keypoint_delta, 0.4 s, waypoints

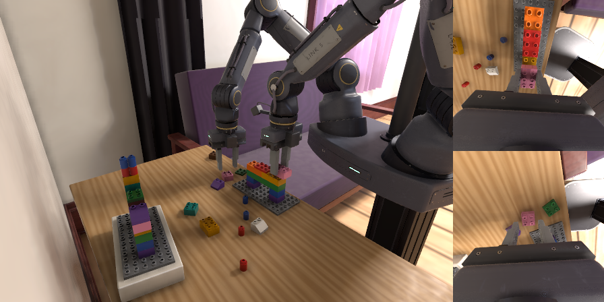R -3 400 763, 0 100 0, 94 0 34, 41. L 139 343 631, 0 100 0, 79 0 62, 31. Base. Camera 455, -1 42 91, 100 1 0

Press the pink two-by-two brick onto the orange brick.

R500528500500500500500499499 L500506501477499480524499518 B500500500
